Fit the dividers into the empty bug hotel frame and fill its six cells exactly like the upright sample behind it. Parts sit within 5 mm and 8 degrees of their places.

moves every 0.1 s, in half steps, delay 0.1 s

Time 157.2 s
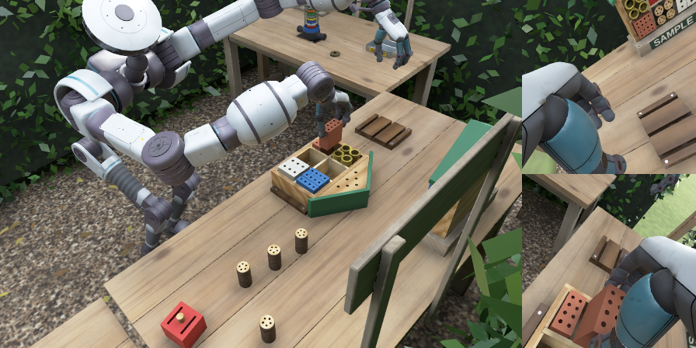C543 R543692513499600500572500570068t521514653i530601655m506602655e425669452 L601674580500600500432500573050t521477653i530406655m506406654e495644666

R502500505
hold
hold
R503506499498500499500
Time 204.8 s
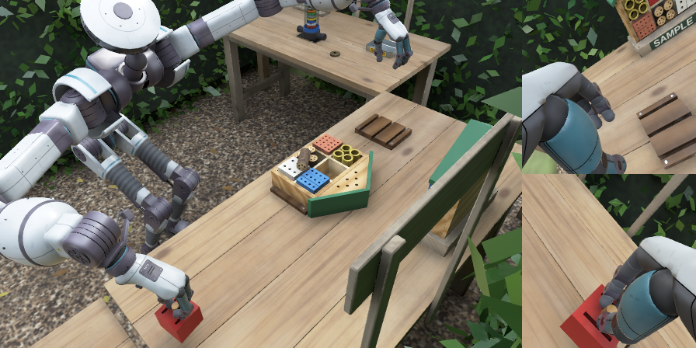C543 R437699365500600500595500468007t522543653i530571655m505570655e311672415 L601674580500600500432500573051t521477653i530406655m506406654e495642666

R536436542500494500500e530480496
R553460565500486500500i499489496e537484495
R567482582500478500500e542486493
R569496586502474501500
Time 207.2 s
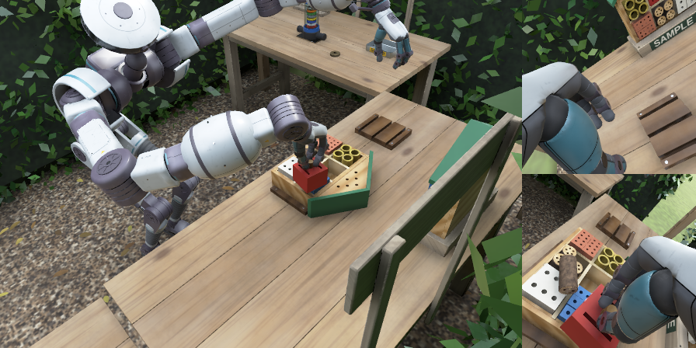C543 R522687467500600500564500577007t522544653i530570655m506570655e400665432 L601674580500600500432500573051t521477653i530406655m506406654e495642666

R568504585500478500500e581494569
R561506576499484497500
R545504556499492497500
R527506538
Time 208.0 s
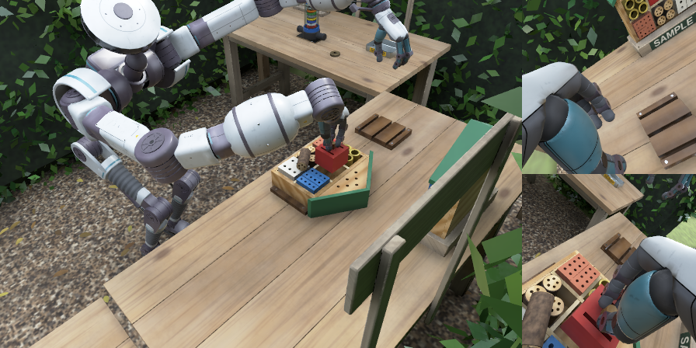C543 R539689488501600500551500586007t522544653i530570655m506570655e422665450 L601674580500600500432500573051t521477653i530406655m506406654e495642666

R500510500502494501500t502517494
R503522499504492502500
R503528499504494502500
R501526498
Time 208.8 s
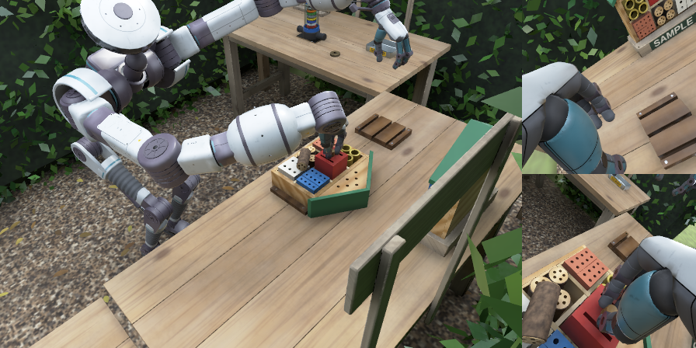C543 R539698488500600502548499588006t522544653i530570655m506570655e423670450 L601674580500600500432500573051t521477653i530406655m506406654e495642666

R500510500
hold
R500498500
hold
R500500500
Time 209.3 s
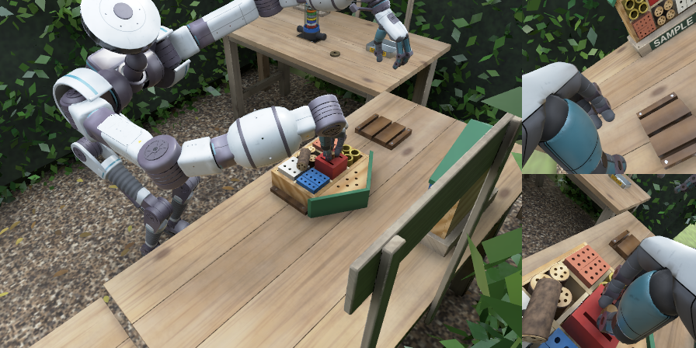C543 R539700488500600502548499588006t522544653i530570655m506570655e423670450 L601674580500600500432500573051t521477653i530406655m506406654e495642666

R500510500
R498520499
R498530499
R500534500
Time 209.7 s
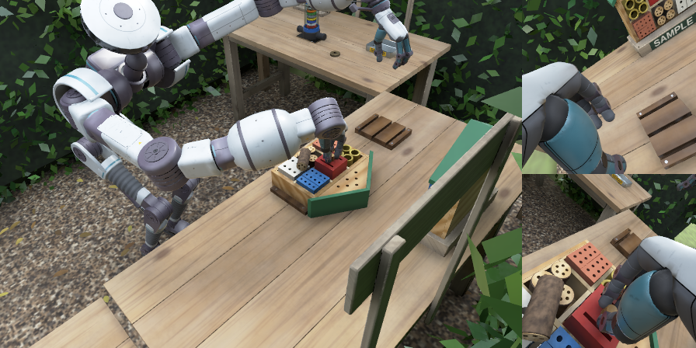C543 R539703488500600501548499588006t522544653i530570655m506570655e422673450 L601674580500600500432500573051t521477653i530406655m506406654e495642666

R500536500
R500532500
R500524500t502517495m500493497
R500516500
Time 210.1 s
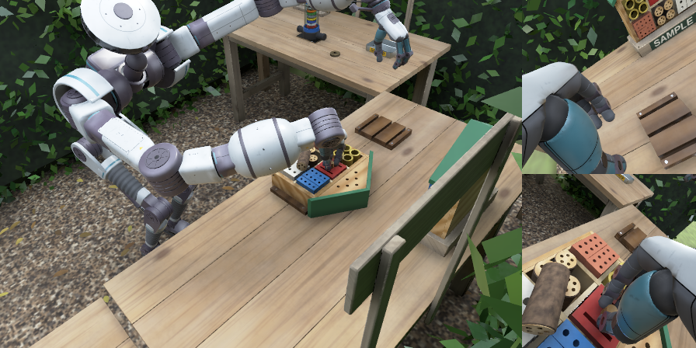C543 R539710488500600502548499588006t522544653i530570655m506570655e422676449 L601674580500600500432500573051t521477653i530406655m506406654e495642666

R500508500
Re498494499
hold
hold
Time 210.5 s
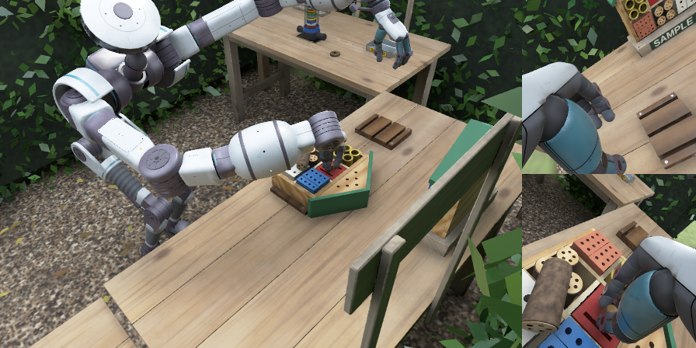C543 R539711488500600502548499588006t522544653i530570655m505570655e422677449 L601674580500600500432500573051t521477653i530406655m506406654e495642666

R499500502501500503500
hold
R500500500500500500500t501508497i499495498m501496498
R500498500t499500500i500500501m500500501
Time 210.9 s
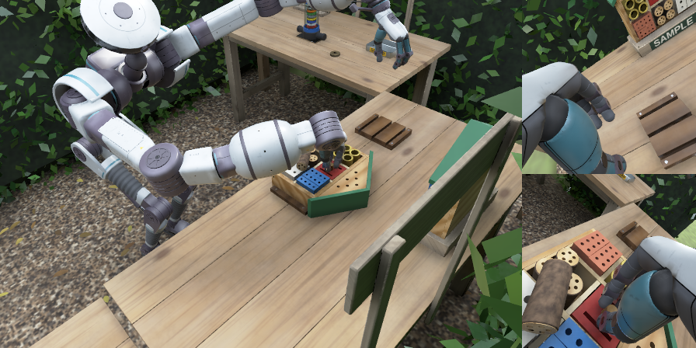C543 R539712488499600502548499588006t522544653i530570655m505570655e422677449 L601674580500600500432500573051t521477653i530406655m506406654e495642666

Rt500499500i500501500m500501500
R500498500
Rt500500499i500501499m500501499
R500498500t500499500
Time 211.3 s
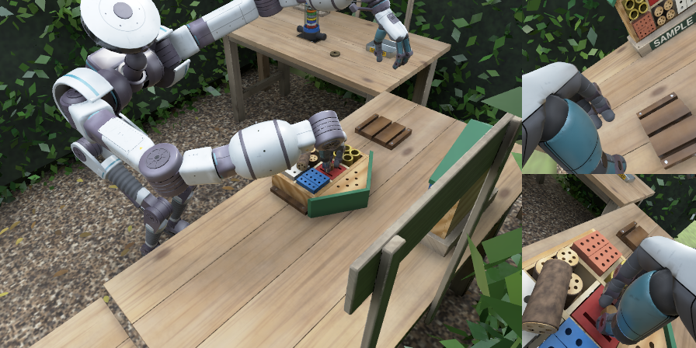C543 R539711488499600502548499588010t522542654i530572655m505572655e422677449 L601674580500600500432500573051t521477653i530406655m506406654e495642666

R500490500t500496500i500505500m500505500
R500478500t500493500i500508500m500510500
R493462501500504500500t500498500i500503500m501505500
R479448500500512500500t500497500i500503500m501504500
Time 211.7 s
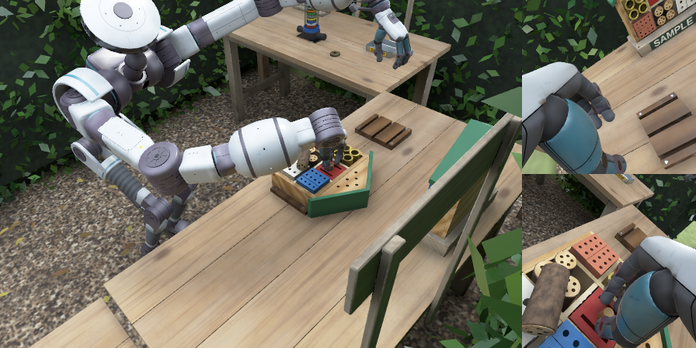C543 R539708488499600502548499588022t522537653i530578655m505579655e422676449 L601674580500600500432500573051t521477653i530406655m506406654e495642666

R469446499500520500500t500495500i500505500m501504500e458470461
R462456500500530500500t500491500i500509500m500508500
R461468501500536500500t500490500i500510500m500510500
R461472501500536500500t500489500i500511500m500511500
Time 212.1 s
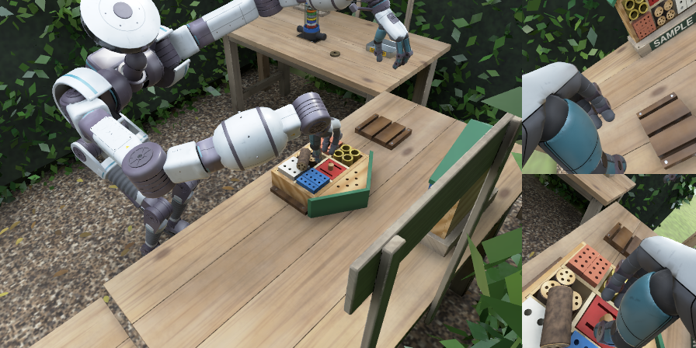C543 R531698488499600501566499576038t522529653i530587655m506587655e411669440 L600674580500600500432500573051t521477653i530406655m506406654e495642666

R462472502500536500500t500489500i500511500m500511500
R462474502501536498500t500489500i499511500m500510500e445468463
R461472501501536498500t500489500i499511500m500510500e449466468
R459472500500536500500t500489500i500511500m500511500e455470473
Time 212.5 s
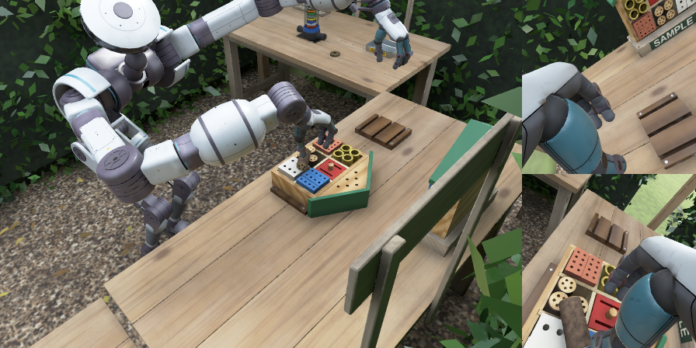C543 R524693488500600501581499558062t521517654i530599655m506599655e403665434 L601674580500600500432500573051t521477653i530406655m506406654e495642666

R461472501500536500500t500489500i500511500m500511500e455466478
R463472500500536500500t500489500i500510500m500511500
R462470502500536500500t500489500i500510500m500510500
R461476501500536500500t500493500
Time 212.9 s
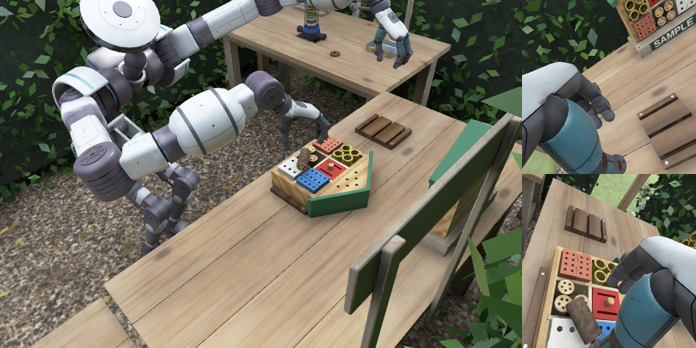C543 R516687488501600501594499534090t521503654i530613655m506613655e393657429 L601674580500600500432500573051t521477653i530406655m506406654e495641666

R463472500500536500500
R463472500499536502500e473464495
R461472501499536502500e474460497
R461472501500536500500e476464498
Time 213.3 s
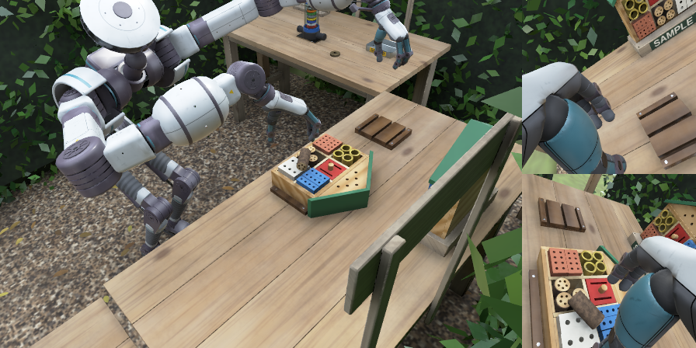C543 R506681489500600500600500504100t521498654i530618655m506618655e384649426 L601674580500600500432500573051t521477653i530406655m506406654e495642666

R462470502500536500500e481464501
R462472502499536502500e483464502
R461472501499536502500e485462506
R458472502499534502500
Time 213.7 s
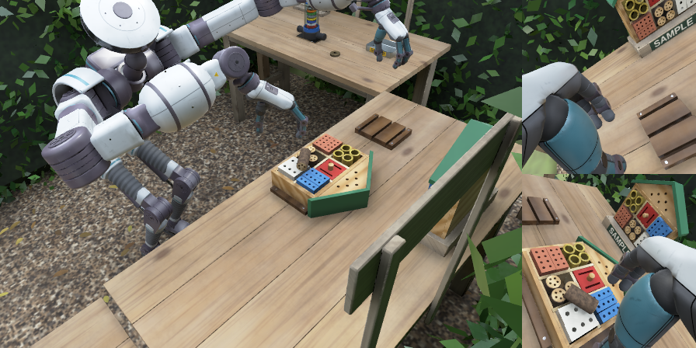C543 R499675489501600500598499480100t521498654i530618655m506618655e381643426 L600674580500600500432500573051t521477653i530406655m506406654e495642666

R461470501499528502500
R465474501499518502500
R475484500499508502500
R488492500
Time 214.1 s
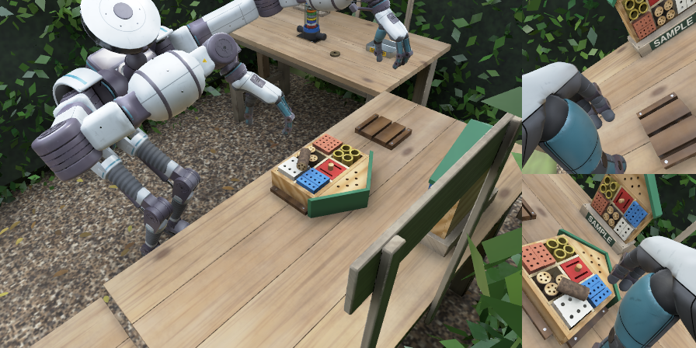C543 R491670489500600500593500463100t521498654i530618655m506618655e378637427 L601674580500600500432500573051t521477653i530406655m506406654e495642666

hold
hold
hold
R514512496505498498500t500502500i500497500m500497500
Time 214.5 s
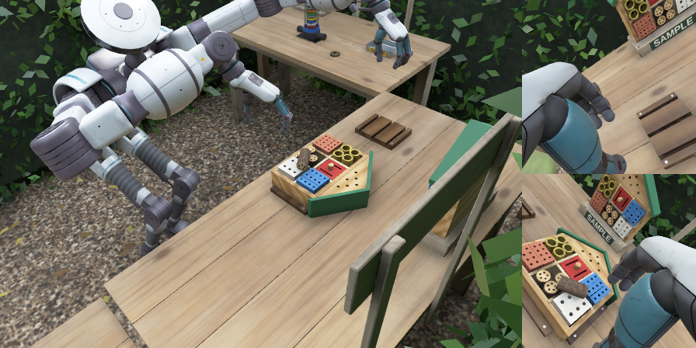C543 R490669489500600500593500463100t521498654i530618655m506618655e377637427 L601674580500600500432500573051t521477653i530406655m506406654e495642666

R528522490514496496500t500505500i500494500m500494500
R539534483523494492500t500508500i500491500m500491500
R545540479532492488500t500510500i500490500m500490500e486560476
R549544477536490488500t500510500i500489500m500489500e484568475
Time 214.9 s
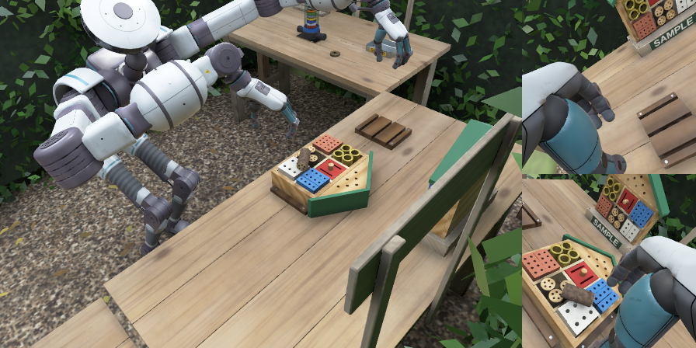C543 R497674488504599511594500466086t522504654i530610655m506610655e377642425 L601674580500600500432500573051t521477653i530406655m506406654e495642666

R549542477536488488500t500509500i500489500m500489500e486568479
R549544477536490488500t500509500i500496500m500495500
R550548479538490489500t500507500i500496500m500496500
R552552485533492490500t500501499i500497499m500497499
